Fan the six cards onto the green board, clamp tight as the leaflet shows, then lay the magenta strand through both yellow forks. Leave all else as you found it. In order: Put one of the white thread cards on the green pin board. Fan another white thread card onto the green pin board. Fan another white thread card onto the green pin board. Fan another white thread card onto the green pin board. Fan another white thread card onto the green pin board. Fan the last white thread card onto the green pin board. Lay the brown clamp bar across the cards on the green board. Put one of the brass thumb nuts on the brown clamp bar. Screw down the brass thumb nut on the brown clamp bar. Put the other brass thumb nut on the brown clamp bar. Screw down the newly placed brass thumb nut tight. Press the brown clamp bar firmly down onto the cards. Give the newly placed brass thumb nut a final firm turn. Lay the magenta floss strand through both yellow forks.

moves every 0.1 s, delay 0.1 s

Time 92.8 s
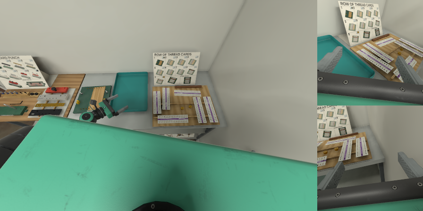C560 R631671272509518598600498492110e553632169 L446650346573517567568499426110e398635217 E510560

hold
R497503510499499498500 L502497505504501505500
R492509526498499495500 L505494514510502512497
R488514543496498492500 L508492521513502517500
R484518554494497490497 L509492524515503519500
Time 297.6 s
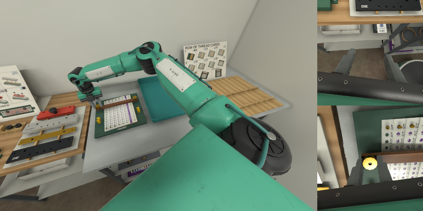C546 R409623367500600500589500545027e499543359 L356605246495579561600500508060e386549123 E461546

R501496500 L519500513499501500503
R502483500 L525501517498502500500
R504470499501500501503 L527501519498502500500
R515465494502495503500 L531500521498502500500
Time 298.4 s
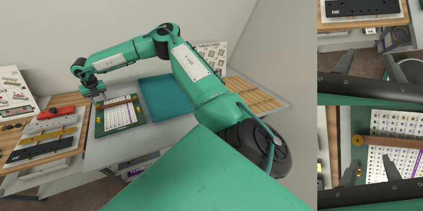C546 R425608361488599508576504564055e521528366 L379606262498582557600500503065e373558138 E461546

R556499476507478511505 L535502524497503500503
R556499476507477511500 L534501524498502500500
R556499476507477510504 L534501524498502500500
R557499475507478510500e569506502 L532501522498502500500e482516544
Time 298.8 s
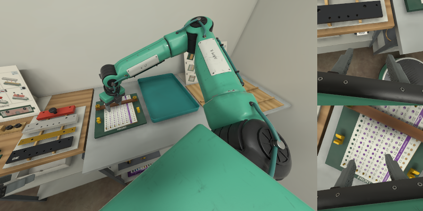C546 R448608351469594512550506586064e550527370 L393607272500584554600500499068e363567154 E461546

R556498475506478511505e571511497 L529502520498502500500
R552498476506479510500e571516494 L524503516498502500500
R546500479506481509500e564521490 L520505513
R533506485505486506500e545519491 L514508510
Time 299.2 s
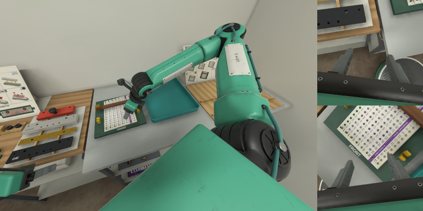C546 R470608341452587509521501598069e579533367 L403608280502585552600500496068e358572170 E461546

R519510491502492504500e524514494 L509508506499501500500
R508509495e508508498 L504506503
Re501503500 L502502500500500500500
hold
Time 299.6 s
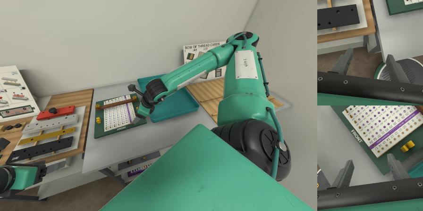C546 R475611339448585507514500599069e586537366 L406611282502586551600500496068e358574174 E461546

hold
hold
hold
L499499500
R500500499
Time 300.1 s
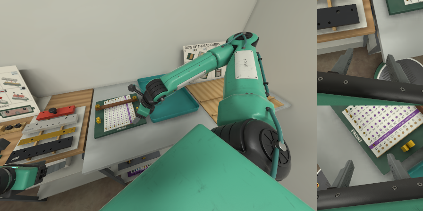C546 R475611339449586507514500599069e586537366 L405611282502586551600500496068e358574173 E461546

L499499499
hold
hold
hold
B498498499
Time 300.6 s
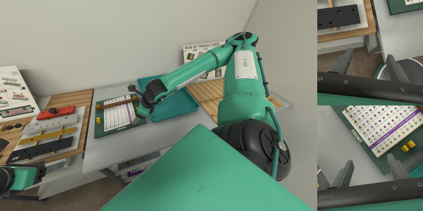C546 R475611339449586507514500599069e586537366 L405611282502586551600500496068e358574173 E461546

B494494496
B487488491
B479481485
B472474480
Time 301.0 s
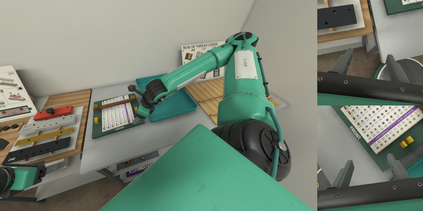C546 R475611339449586507514500599069e590537365 L406611281502586551600500496068e361574174 E461546

B466469477
B460465473
B455461470
B452457467
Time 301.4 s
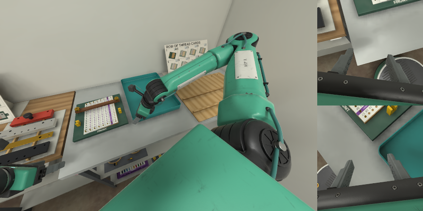C546 R475611339449586507514500599069e592537364 L405611281502586551600500496068e361574174 E461546

B450455465
B448454464
R500499500 B447454464
B448455464
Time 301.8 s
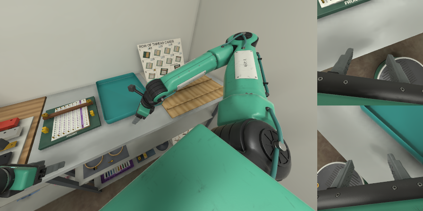C546 R475611339449586507514500599069e592537364 L405611281502586551600500496068e361574174 E461546

B450456465
B453458468
B457461471
R499500499 B461466473
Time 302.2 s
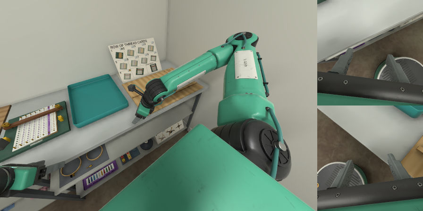C546 R474611339449585507514500599069e590537365 L405611282502586551600500496068e360574174 E461546

B467471477
B474476482
B481482486
B488489491
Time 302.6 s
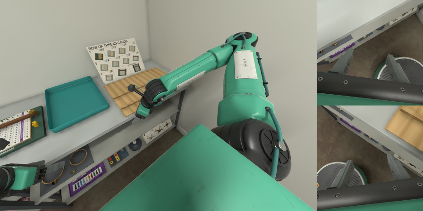C546 R474611339448585507514500599069e587537366 L405611282502586551600500496068e358574174 E461546

hold
hold
hold
hold
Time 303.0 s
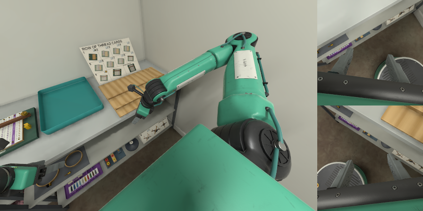C546 R474611339449586507514500599069e586537366 L405611282502586551600500496068e358574173 E461546

hold
hold
hold
hold
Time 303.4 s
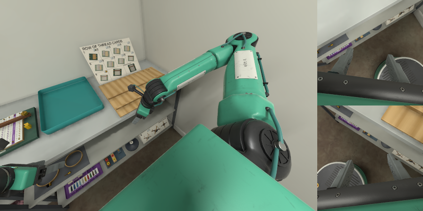C546 R475611339449586507514500599069e586537366 L405611282502586551600500496068e358574173 E461546

R500500499 L501500499
R501504499e499505500 L501504499e500505501
R501509499e500510500 L501509499e500511501
R501515499e500516500 L500514500e500516501
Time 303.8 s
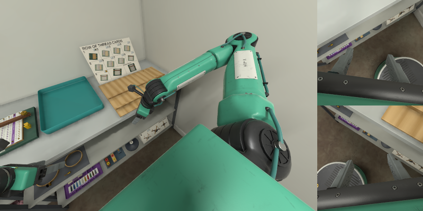C546 R475611339449586507514500599069e586537366 L405611282502586551600500496068e358574173 E461546

R500519500e499519501 L500519500e500520501
R500523500e498523501 L501524499e500523500
R501527499e498525502 L501527499e501525500
R501523499e498522501 L500523499e500522500
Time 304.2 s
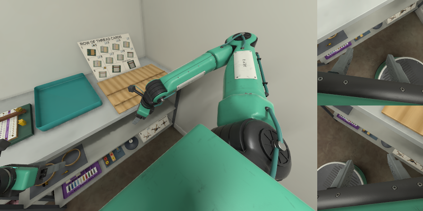C546 R475613339449586507514500599069e586538367 L405613282502586551600500496068e358575173 E461546

R501519499e499520500 L500519499e500520501
R500519499e499521500 L501519499e500521501
R500520499e499522500 L501520499e500522501
R500521500e499522500 L501521500e500523501
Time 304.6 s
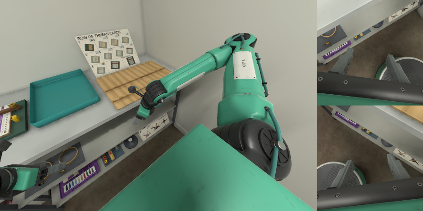C546 R475613339449586507514500599069e585538367 L405613282502586551600500496068e358575173 E461546

R501521500e499522500 L500521500e500522501
R501520499e499521500 L500520499e500521501
R501520499e499521500 L501520499e500522501
R500521499e499521500 L501521499e500522501
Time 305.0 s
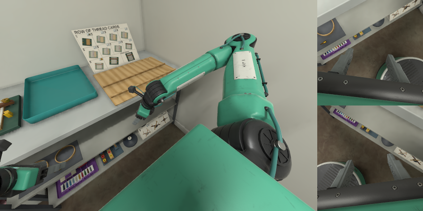C546 R475613339449586507514500599069e586538367 L405613282502586551600500496068e358575173 E461546

R500521500e499522500 L501522500e500522501
R501521500e499522500 L500521500e500522501
R501520499e500521500 L500520499e500521501
R501521499e499521500 L501520499e500522500
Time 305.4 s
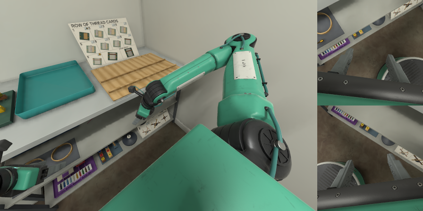C546 R475613339449586507515500599069e586538367 L405613282502586551600500496068e358575173 E461546

R500519499e499521500 L501519499e500522501
R500521500e499522500 L501521500e500522501
R500520500e499521500 L500521500e500522501
R501519499e499521500 L500519500e500522501
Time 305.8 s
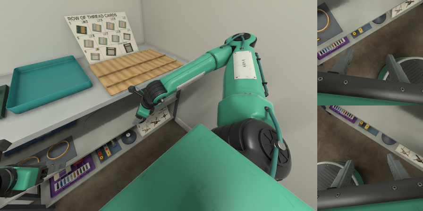C546 R475613339449586507514500599069e586538367 L405613282502586551600500496068e358575173 E461546

R501517499e500519500 L500517499e500520501
R501513499e500517499 L501513499e499517501
R500507500e500510499 L501507499e500511502
hold
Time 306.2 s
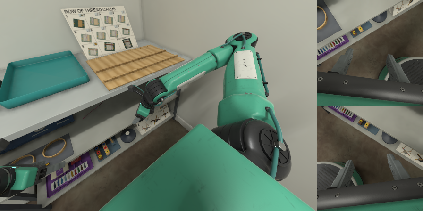C546 R475611339449586507515500599069e586537366 L405611282502586551600500496068e358574173 E461546

hold
R501501499
hold
hold
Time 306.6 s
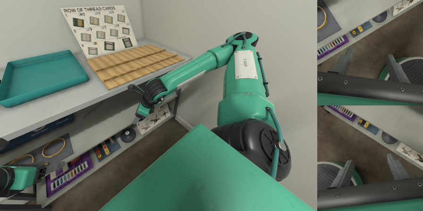C546 R475611339449586507514500599069e586537366 L405611282502586551600500496068e358574173 E461546

L500501500
R500503499e499504500 L500503500e500504500
R500508499e499509500 L501508499e500509500
R500513500e499514500 L501513499e500514500
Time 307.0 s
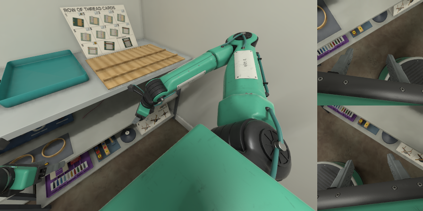C546 R475611339449586507514500599069e586537366 L405611282502586551600500496068e358574173 E461546

R501517500e500518500 L500518500e500519501
R501522500e499522501 L500522500e500522500
R500525499e498524502 L500525499e501523500
R500524499e498523501 L501524499e500522500
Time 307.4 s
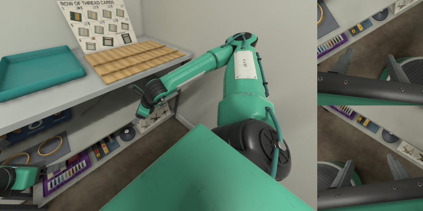C546 R475612339449586507514500599069e586538367 L405612282502586551600500496068e358575173 E461546

R500523499e499523501 L501523499e500523500
R501521500e499522500 L500521500e500523501
R501521500e499521500 L500521500e500522501
R500520500e499521500 L501520499e500521501
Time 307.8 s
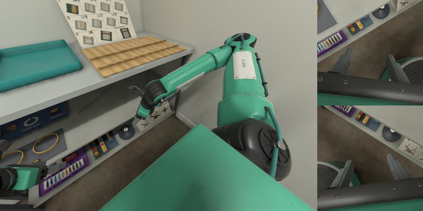C546 R475613339449586507515500599069e585538367 L405613282502586551600500496068e358575173 E461546

R500520499e499521500 L501520499e500521501
R500521499e499522500 L500521499e500522500
R501522499e500523500 L500521500e500523501
R500521500e500523500 L500521500e500523501
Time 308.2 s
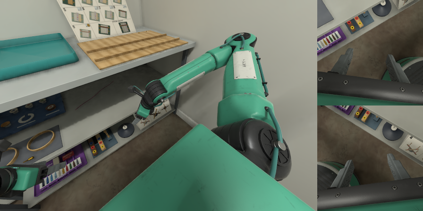C546 R475613339449586507514500599069e585538367 L405613282502586551600500496068e358575173 E461546

R500522500e499523500 L500523500e500524501
R500522500e499523500 L500523500e500524500
R501522499e500523500 L501522500e500523501
R501522499e500523500 L501521499e500523500
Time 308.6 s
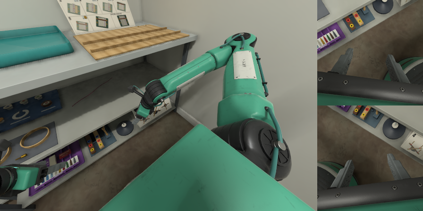C546 R475613339449586507514500599069e585538367 L405613282502586551600500496068e358575173 E461546

R501522500e499522500 L501521499e500523500
R500521500e499521500 L500521499e500522500
R500521500e499522500 L500521500e500522501
R500520499e500522500 L500520500e500522501
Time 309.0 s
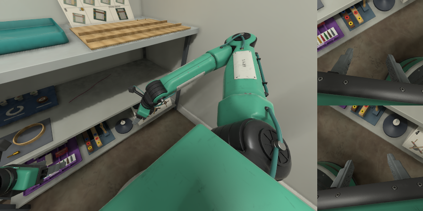C546 R475613339449586507514500599069e585538367 L405613282502586551600500496068e358575173 E461546

R500516499e501520499 L500516500e499521501
R500511500e501515499 L500511499e500516501
R501506500 L501506500
L501502500
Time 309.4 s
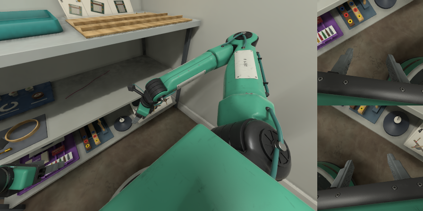C546 R475611339449585507515500599069e586537366 L405611282502586551600500496068e358574173 E461546

hold
L500500499
hold
hold
E509496
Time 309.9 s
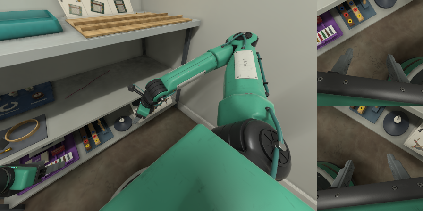C546 R475611339449586507514500599069e586537366 L405611282502586551600500496068e358574173 E461546

E533484
E564469
E588456
E594453
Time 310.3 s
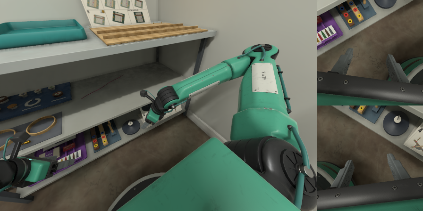C540 R497613342451586518535500594069e612539345 L417613300513586550597500475068e349576204 E473541

E577462
hold
hold
hold
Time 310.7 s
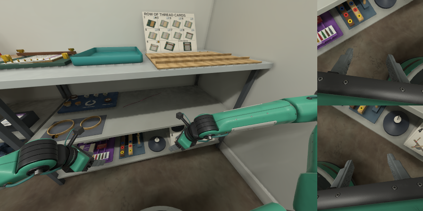C533 R526616339457586530558500582069e638542313 L438616319525586545587500451068e347579244 E488533

hold
hold
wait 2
Re499504501
Re503513500
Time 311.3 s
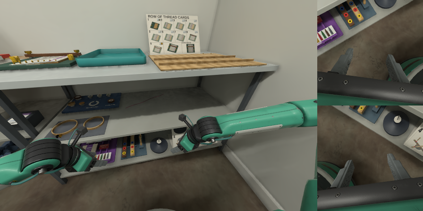C533 R527616339458586530558500581069e639542312 L439616319525586545587500451068e347579245 E488533

R500499500e504521500
Re506523499
Re504522499
Re504522499
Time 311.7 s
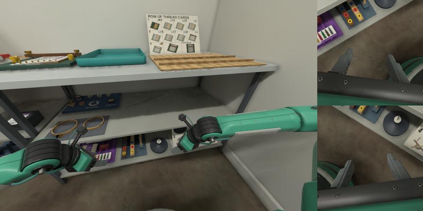C533 R527615339458586530558500581069e641551311 L439615319525586545587500451068e347579245 E488533

Re504520499
Re502522499
Re502521499
Re501517500
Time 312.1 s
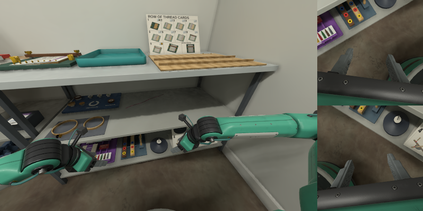C533 R527615339458586530558500581069e642560311 L439615319525586545587500451068e347579245 E488533

hold
hold
hold
R507499514500496498500 L510499512498502502500
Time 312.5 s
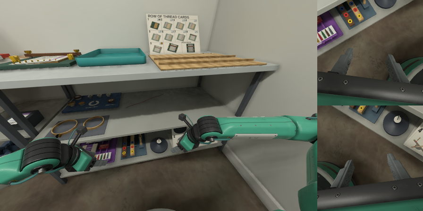C533 R527615339458586530558500581069e642561311 L439615319525586545587500451068e347579245 E488533

R515499530499491495500 L520499525496504504500
R522500544499487492500 L528500536494506505500
R526500550499485490500 L533499543493507506500
R528500554498484489500 L536499546492508507500e540498569
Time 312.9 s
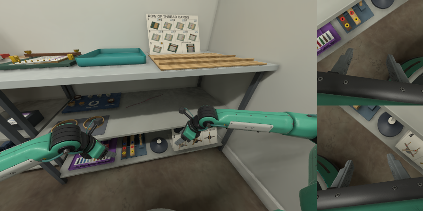C533 R536615355463590521543496590069e642560310 L450615334522591535583502444068e358582269 E488533

R529499555498484489500 L536499546492508507500
R529498555499484490500 L535498546493508507500
R529499555499484490500 L536499545493508507500
R529499555499484489500 L536499545493508506500
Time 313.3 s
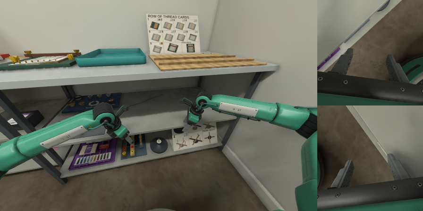C533 R548616379473596510520495598069e637559316 L465616353516596522575503434068e378579294 E488533

R529499555499484489500e473494525 L535498547493508506500
R529498555499484489500 L534498546493508507500
R529498555499484489500 L535498545493508507500
R529498555500484489500 L534499545494508506500
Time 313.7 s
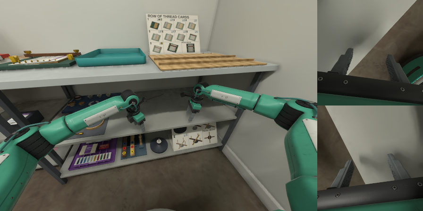C533 R561615402486599502496497600069e624557327 L480615373507599509566501425068e403574311 E488533

R527498552500485489500 L531499543494507506500
R522498542500487490500 L525498535495506505500
R515498530500491493500 L518498524497504503500
R508498516501496496500 L508499512499502502500
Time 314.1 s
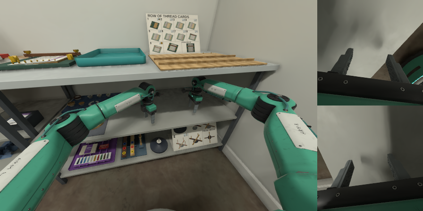C533 R570615420497600499477500597069e610556335 L492615388501600499559499419068e428568319 E488533

hold
hold
hold
R500499499500500499500
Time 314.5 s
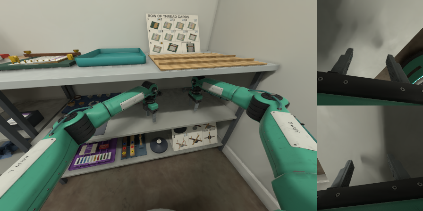C533 R571615421499600500476500597069e609556336 L492615389500600499558500419068e430568319 E488533

hold
hold
R499498500e497510502
Re498517501
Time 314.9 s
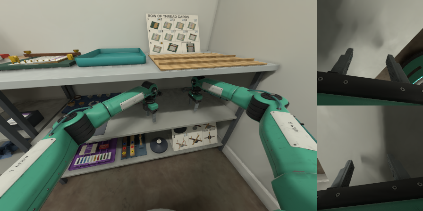C533 R571615422500600500476500597069e608558336 L492615389500600500559500419068e430568319 E488533

Re499519501
Re498520501 Le502500500
Re496522501
hold
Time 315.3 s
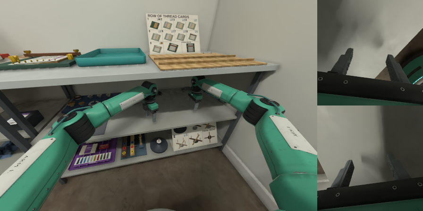C533 R571615422500600500476500597069e608565336 L492615389500600500559500419068e430567319 E488533

hold
hold
B501500501
B507498505
B518496511
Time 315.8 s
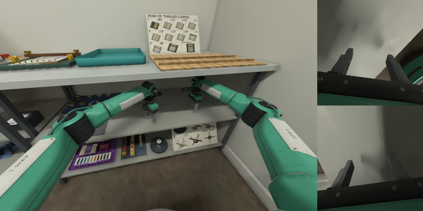C533 R571615422500600500476500597069e608566338 L492615389500600500559500419068e430567320 E488533

B530494518
L499501501 B540492525
B548490530
B554489534
